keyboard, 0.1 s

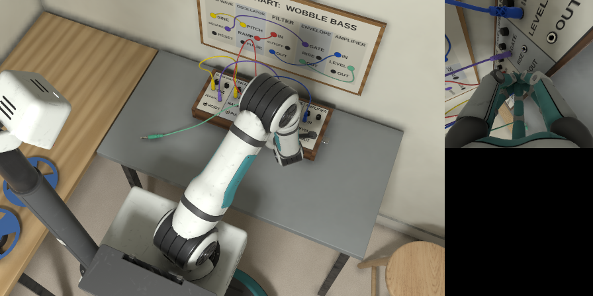R 129 1452 868, -8 67 74, -80 41 -45, 3, tips 0 -13 146, 7 -5 145, 5 6 144, -5 7 144, -17 3 147. Base. Camera 2347, -3 88 48, 100 3 0

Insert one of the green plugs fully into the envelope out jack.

> w1 thumb -1 -4 2 index 4 -2 2 middle 2 3 2 ring -2 3 2 little -5 0 2
